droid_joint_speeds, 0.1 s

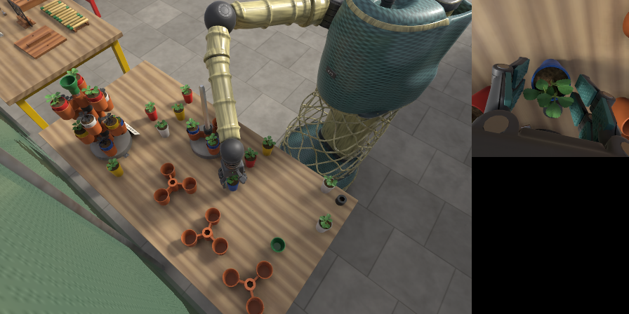R joints 102 7 59 87 106 62 -5, 740 152 73, 0 1 -100, 98 -20 0, 70. Torso joints 580. Base. Camera 958 610 1129, -23 -45 -86, -89 46 0

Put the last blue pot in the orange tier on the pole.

[0.00, 0.00, 0.00, 0.00, 0.00, 0.00, 0.00, 0.54, 0.000, 0.000, 0.000, 0.00]
